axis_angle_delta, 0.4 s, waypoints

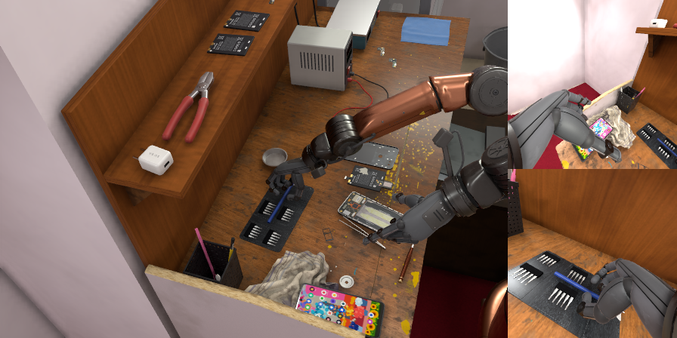R 734 57 20, 10 46 -88, 99 -15 3, 11, tips 14 23 90, 14 56 91, 5 37 63, -9 34 56. L 479 228 253, 71 -27 -66, -28 -96 8, 61, tips 13 11 103, 13 -89 104, 5 -37 62, -8 -34 56. Camera 410 752 962, 33 -59 -73, -93 -35 -13

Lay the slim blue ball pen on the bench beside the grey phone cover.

right position: 0.0 0.2 -2.0; rotation: -0.10 -0.83 -0.55 0.2; gripper: 1.1; thumb: 0.0 0.0 0.0; index: 0.0 0.0 0.0; middle: 0.0 0.0 0.0; ring: 0.0 0.0 0.1
left position: 0.0 0.0 0.0; gripper: 6.1; thumb: 0.0 0.0 0.0; index: 0.1 0.0 0.0; middle: 0.0 0.0 0.0; ring: 0.0 0.1 0.0
